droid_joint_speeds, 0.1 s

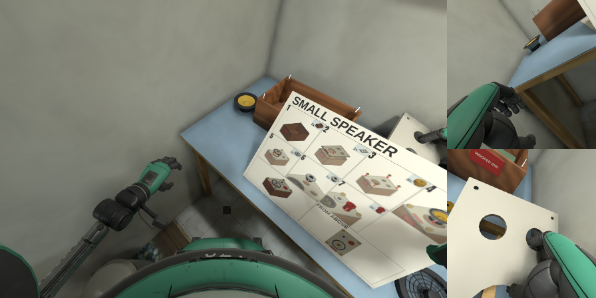R joints 40 82 -51 48 133 -62 -79, 407 -669 66, -2 -1 -100, 89 46 -2, 35, tips 17 18 124, 22 72 124, 7 65 122, -10 43 55, -22 42 50. L joints -31 33 -7 128 14 -22 7, 369 166 -6, 39 -15 -91, -84 35 -41, 46, tips 15 -17 124, 21 -77 125, 4 -77 125, -13 -77 121, -27 -79 109. Torso joints 264. Base. Head 0 50. Camera 121 -10 528, 56 1 -83, 0 -100 -1

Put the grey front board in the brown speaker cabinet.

[-0.02, 0.20, -0.04, 0.33, -0.13, 0.10, 0.24, 0.81, 0.000, 0.000, 0.000, 0.000, 0.000, 0.000, 0.000, 0.000, 0.000, 0.000, 0.000, 0.000, 0.000, 0.000, 0.000, -0.01, 0.00, 0.00, 0.01, 0.00, 0.00, 0.00, 0.52, 0.000, 0.000, 0.000, 0.000, 0.000, 0.000, 0.000, 0.000, 0.000, 0.000, 0.000, 0.000, 0.000, 0.000, 0.000, 0.000, 0.000, 0.000, 0.00, 0.00, 0.00]
